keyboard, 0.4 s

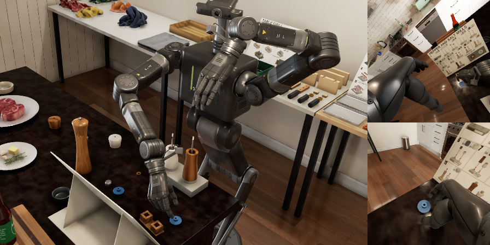R 30 1004 1063, 49 87 -10, -19 -1 -98, 33, tips 15 13 124, 15 80 125, 7 43 75, -10 40 66, -22 39 60. L 113 566 1082, 0 100 0, 68 0 73, 96, tips 15 12 123, 21 -106 124, 4 -106 125, -13 -107 122, -28 -104 102. Base. Camera 1056, 3 52 85, 100 -7 0

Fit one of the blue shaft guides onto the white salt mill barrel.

R> d6 f19 s13 i1
